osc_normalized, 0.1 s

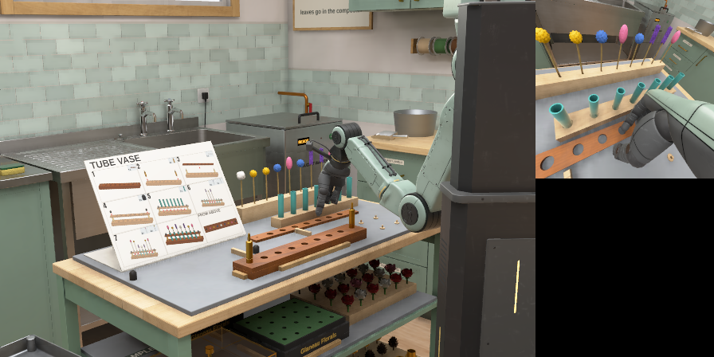R 550 330 61, -21 29 -94, 97 -9 -24, 16, tips 19 31 149, 20 80 150, 8 53 90, -13 49 80. Base. Camera -1382 484 592, 98 0 -22, 0 -100 -1

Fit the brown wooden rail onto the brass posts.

[0.001, 0.002, -0.041, -0.007, 0.001, 0.000, 0.71, 0.000, 0.000, 0.000, 0.000, 0.000, 0.000, 0.000, 0.000, 0.000, 0.000, 0.000, 0.000, 0.000, 0.000, 0.000]
